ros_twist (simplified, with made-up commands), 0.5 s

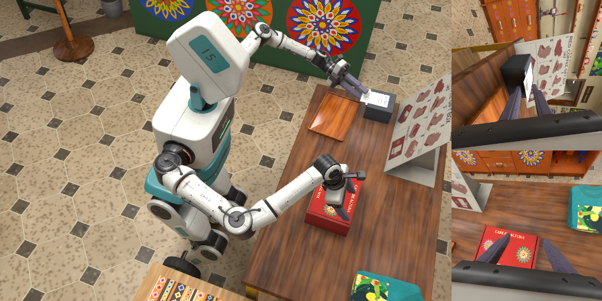R 628 -85 1000, 39 21 -90, 6 -98 -21, 90. L 577 550 918, 90 -37 -22, 24 0 97, 31. Base. Camera 544 -918 2233, -25 57 -78, 93 37 -2

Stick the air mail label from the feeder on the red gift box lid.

right_twist: {linear: {x: 0.000, y: 0.000, z: 0.000}, angular: {x: 0.00, y: 0.00, z: 0.00}}
right_gripper: {position: 0.090}
left_twist: {linear: {x: 0.000, y: 0.000, z: 0.000}, angular: {x: 0.00, y: 0.00, z: 0.00}}
left_gripper: {position: 0.000}
cmd_vel: {linear: {x: 0.000, y: 0.000}, angular: {z: 0.000}}
